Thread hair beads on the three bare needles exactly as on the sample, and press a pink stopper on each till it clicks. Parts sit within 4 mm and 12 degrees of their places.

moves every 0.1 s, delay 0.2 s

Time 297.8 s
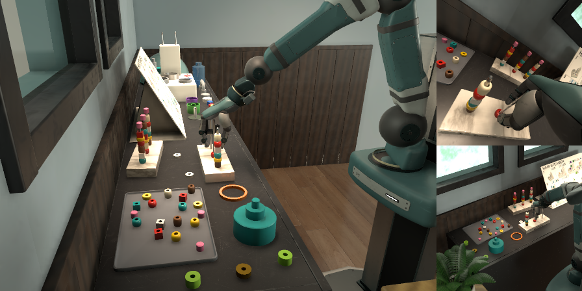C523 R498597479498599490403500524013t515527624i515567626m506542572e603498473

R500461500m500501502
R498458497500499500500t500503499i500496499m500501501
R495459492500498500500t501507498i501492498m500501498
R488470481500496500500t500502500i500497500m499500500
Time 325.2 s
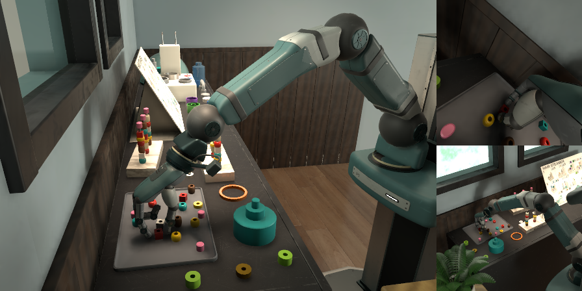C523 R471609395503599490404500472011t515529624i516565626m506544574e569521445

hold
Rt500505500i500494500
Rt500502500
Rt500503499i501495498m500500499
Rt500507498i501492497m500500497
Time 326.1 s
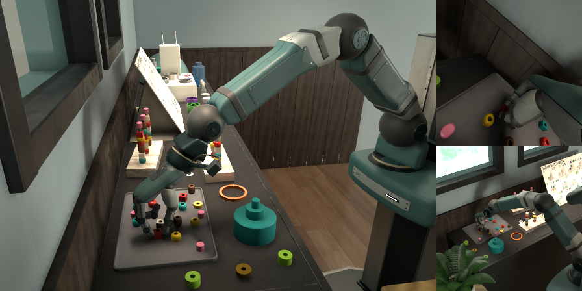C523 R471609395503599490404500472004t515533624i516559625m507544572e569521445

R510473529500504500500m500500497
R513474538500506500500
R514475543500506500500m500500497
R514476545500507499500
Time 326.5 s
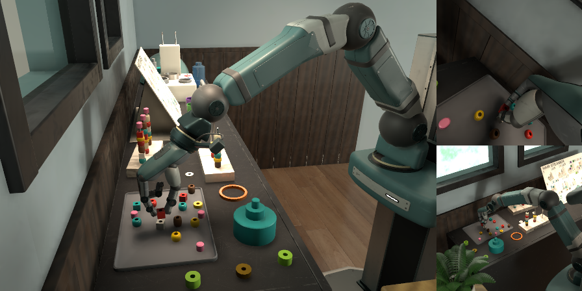C523 R473599402502599490403499475004t515533624i516559625m507544569e575514450

R515476547500507499500m500500497
R515476547500507499500
R515476548500508500500m500501497
R514476548500508500500
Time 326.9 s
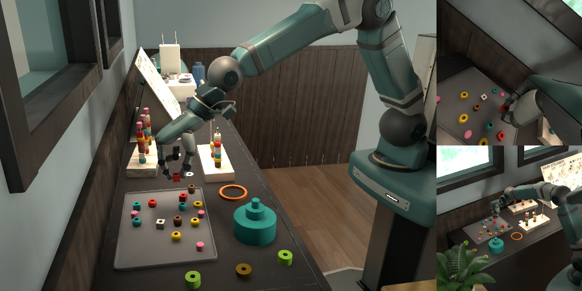C523 R479588421501599489401499485004t515533624i516559625m507544566e586505459

R514476548501508499500
R515478548501508499500
R515481550500509499500
R515485551500510500500
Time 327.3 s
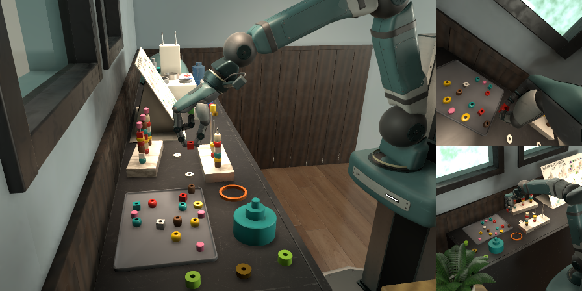C523 R486577441500599489400499497004t515533624i516559625m507545563e598499466

R515489552500510500500
R516493551501510499500
R515497548500510499500
R510503537500508500500
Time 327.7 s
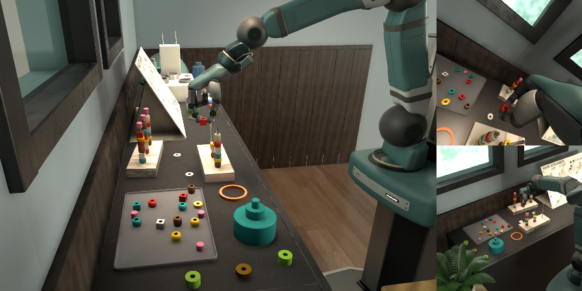C523 R493571462498599489401499512004t515533624i516559625m507545563e608496470

R506508525501505500500
R503506513
hold
R500500502
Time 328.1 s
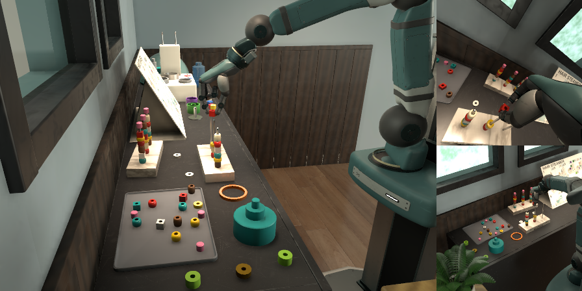C523 R498571478497599490403499523004t515533624i516559625m507545563e613496472

hold
hold
hold
R501503500
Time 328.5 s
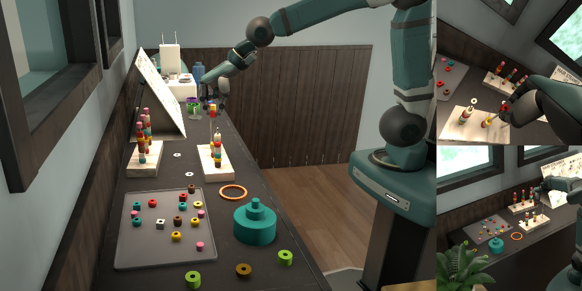C523 R498572479497599490403500524004t515533624i516559625m507545563e613496472

R501507501
R500509501
R500511500
R500511499502496499500
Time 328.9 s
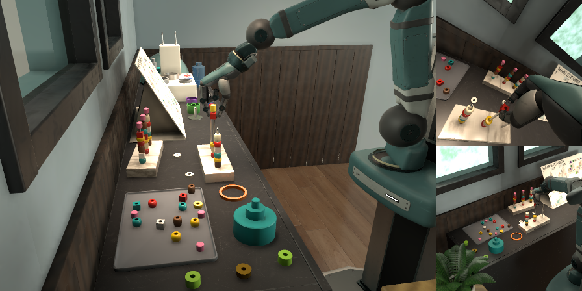C523 R498574479497599490403499524004t515533624i516559625m507545563e613496472

R500510499506492498500
R500509499508488499500
R500508498509486499500
R500507498510485499500
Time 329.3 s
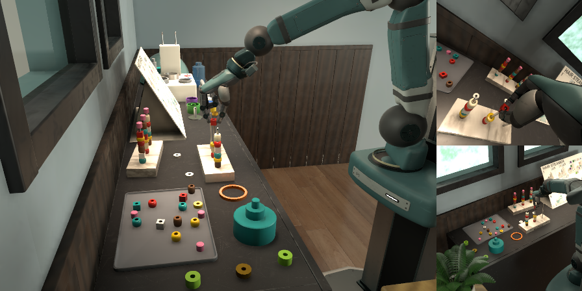C523 R498579479499600496401500516004t515533624i516559625m507545563e610496472

R499507498510485500500
R500508498509486500500
R501508499508488501500t501507498i501492498
R500505499505493501500t500502499i500497499
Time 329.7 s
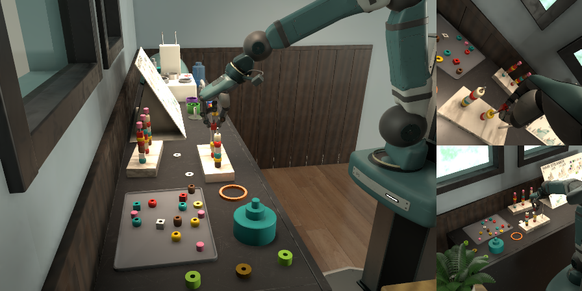C523 R498582479499599511400500493004t516533624i516559625m507545563e609496472

R500501500t500499500i500501500
Rt500497500i500503500
Rt500496500i500505500
hold
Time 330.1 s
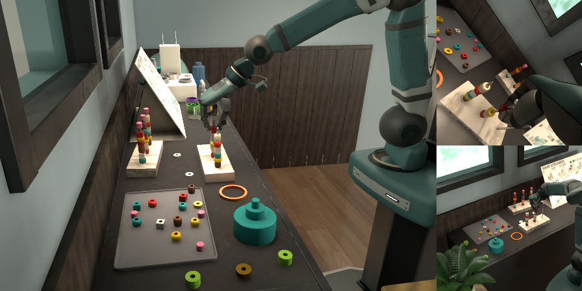C523 R498584479497598517401500485006t516532624i515561626m507545563e608496472

Ri500504500m500500502
Rm500499507
Rt500499501m500500506
Rm500500505
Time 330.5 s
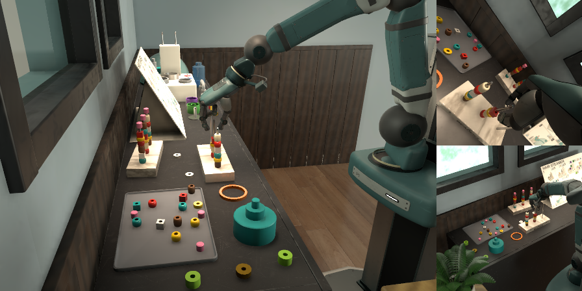C523 R498584479497598517401500485012t516528624i516566625m507545564e608496472

Rm499501503
Rm499500502
Rm500500502
R500498500m500500502
R500487500m500500502
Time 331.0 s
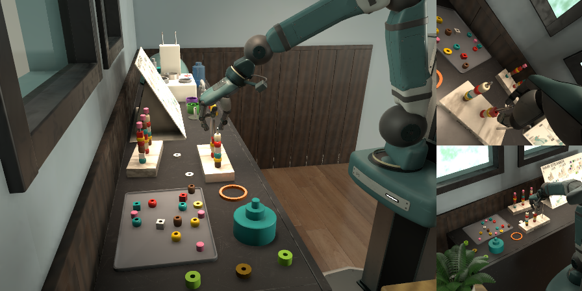C523 R498584479497598517401500485014t515527625i516567626m506545571e608496472

R499476498
R494472488499499500500m500499501
R487475476497498499500m500499501
R480486464496498499500
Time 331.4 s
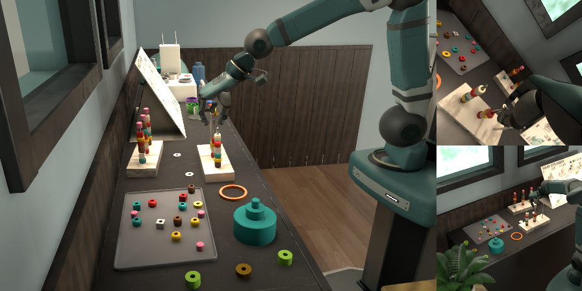C523 R498578479497599517401500485014t515527625i516567626m506544573e610496472

R475497457495497499500m500500501
R474505454495497499500
R474511453495498499500
R475516454495499500500
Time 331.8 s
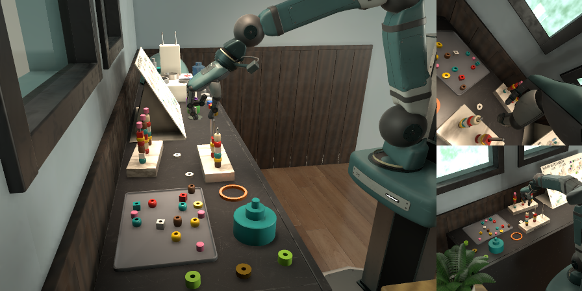C523 R490571465498599512402500481013t515527625i516567626m506543574e604497470

R476519455495499500500
R477521455495499500500
R476523455495500500500
R476524456495500499500
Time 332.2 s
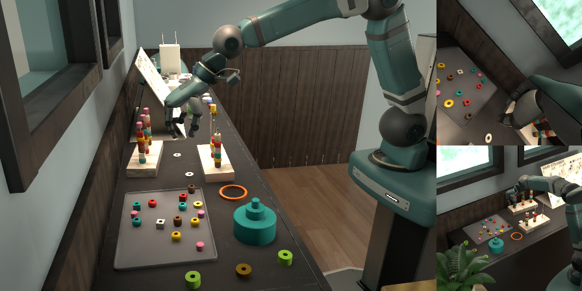C523 R479578445500600505402501479013t515527625i516567626m506544574e591502465

R476523457495500499500
R477523457495500500500
R477523457495501500500
R478523460495501500500
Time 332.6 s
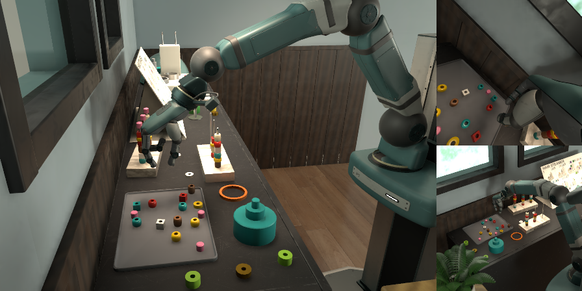C523 R468588426502600498402501479013t515527625i516567626m506544574e577510458

R481523466496501500500
R488522477
R494520488498500501500
R498512496
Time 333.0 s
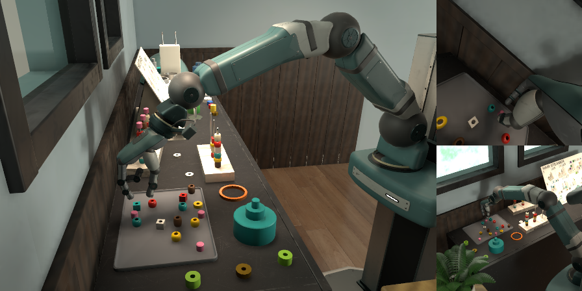C523 R459598409503600491402501480013t515527625i516567626m506544574e566522450

R500504499
hold
hold
R500505500
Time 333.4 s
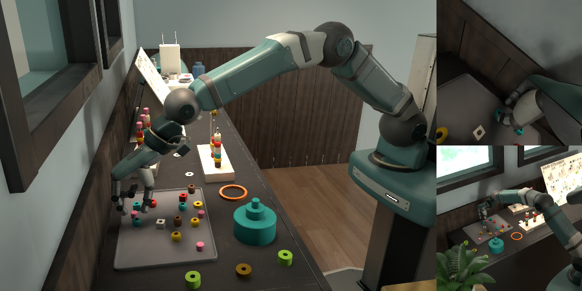C523 R457603406502599490402500480013t515527625i516567626m506544574e563525449

R501510500
R501512500
R500510500
R500509500
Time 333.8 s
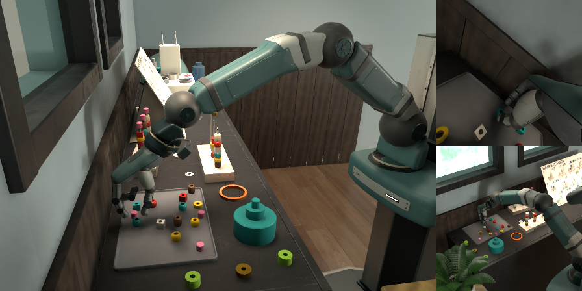C523 R457606406502599490402500480013t515527625i516567626m506544574e563526449

R500508500
hold
hold
Rt500506500i500495500
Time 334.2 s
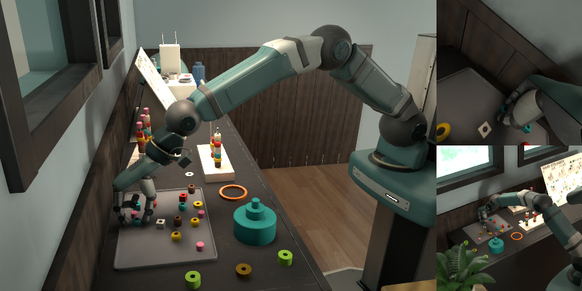C523 R458610405502599490402500480013t515527625i516567626m506544574e562527448

hold
Rt500506500i500495500
Rt500502499i500498499
Rt500505498i500495498m500500499
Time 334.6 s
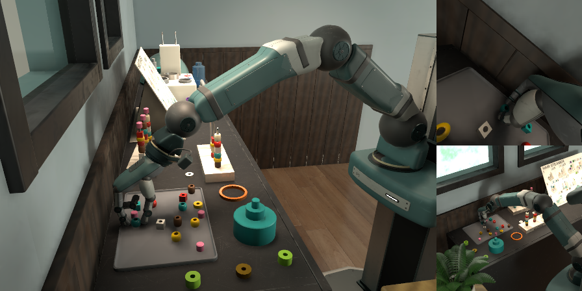C523 R458610405502599490402500480008t515531625i516564626m506544574e562527448

Rt500509497i501491497m500500497
R500499501t501511497i502489497
R500490501m500500497
R501480503i501491497m500500497
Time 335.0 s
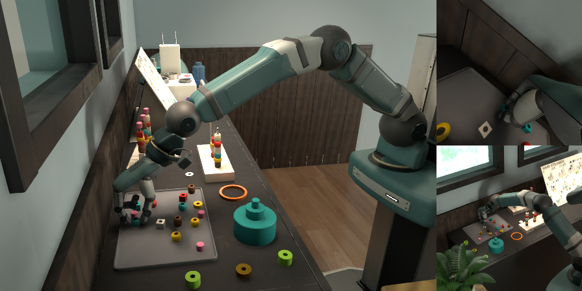C523 R458610405502599490402500480006t515532624i515562625m506544573e562527448

R507474513500502500500m500500497
R514473524500503499500m500500497
R519473533500504500500
R521475539500505500500t502511497m500500497
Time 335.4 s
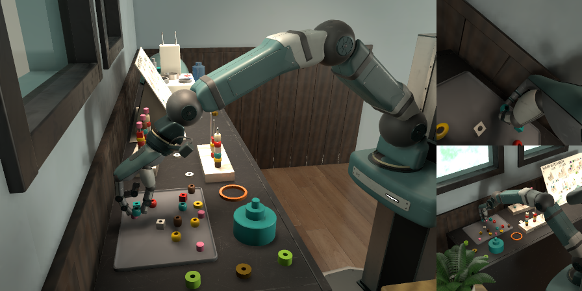C523 R459603408502599490402500481006t515532624i516561625m506544569e565523450

R522475541500506499500
R522475541500506499500m500500497
R522476541500506499500
R522476542501506499500m500501498
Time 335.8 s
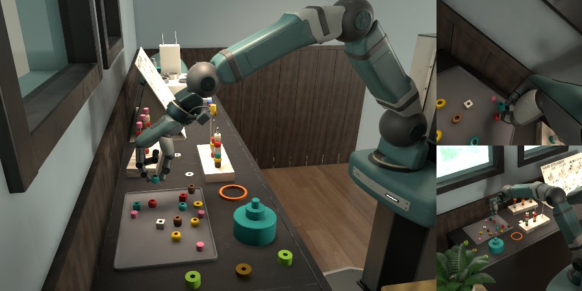C523 R468591424501599489401500488005t515533624i515562625m506544566e576511458

R521475542501506499500
R522475543500507500500
R523478544500508500500
R523480545500508499500
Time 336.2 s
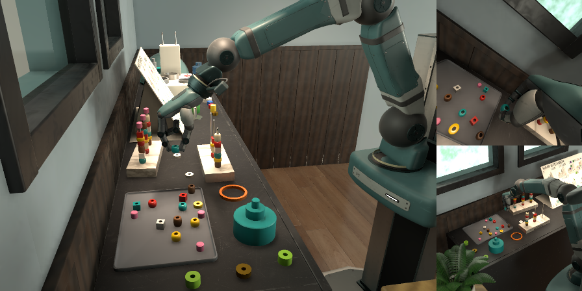C523 R477580441500599489400500498006t515533624i515562625m507545564e590503465

R523485546500509499500
R524489546500509499500
R523493545501509499500
R521498543501509500500
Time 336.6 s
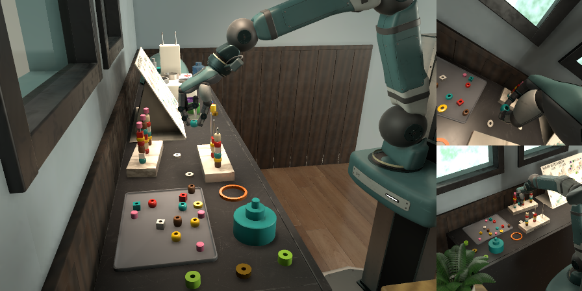C523 R488572460499599489401500511006t515533624i515562625m507545563e603498470

R516504533501507500500
R510508521500504499500
R504507511500502499500
R501503505
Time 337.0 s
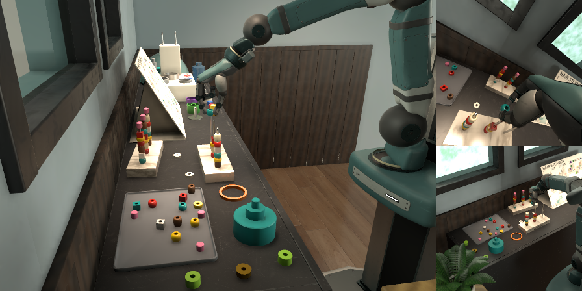C523 R497571476497599489403500523006t515533624i515562625m507545563e612496472

hold
hold
hold
hold
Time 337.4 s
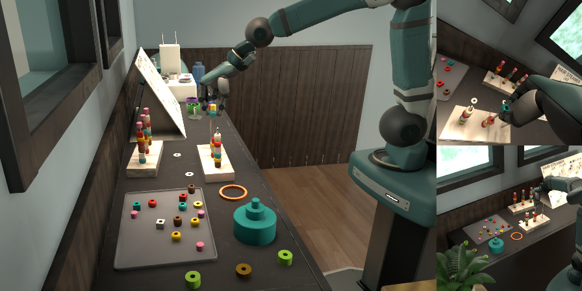C523 R498573479498599490403500525006t515533624i515562625m507545563e612496472

R501503500
R502507500
R501509500
R500511500
R500518500
